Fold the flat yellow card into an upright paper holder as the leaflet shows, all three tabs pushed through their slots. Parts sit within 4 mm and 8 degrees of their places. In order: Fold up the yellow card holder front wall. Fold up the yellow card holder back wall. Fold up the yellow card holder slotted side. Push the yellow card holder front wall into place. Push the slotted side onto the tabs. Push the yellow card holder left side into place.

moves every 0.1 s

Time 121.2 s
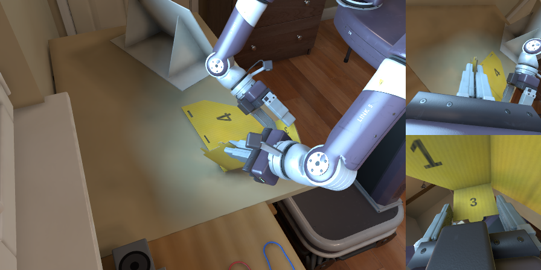C547 R550665410571552452476582553087e546580459 L512641371438551560548463580006e590565366

hold
hold
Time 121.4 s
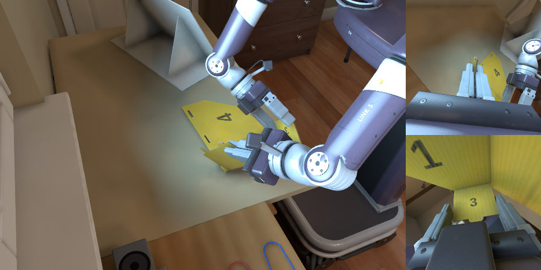C547 R550665410571552452476582553087e546580459 L512641371438551560548463580006e590565366

R500497498499501500510
hold
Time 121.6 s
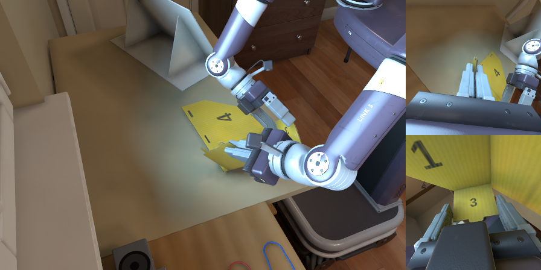C547 R550665410571552451476582552094e546580459 L513641372439551561547462580006e590565366

R501498498
hold
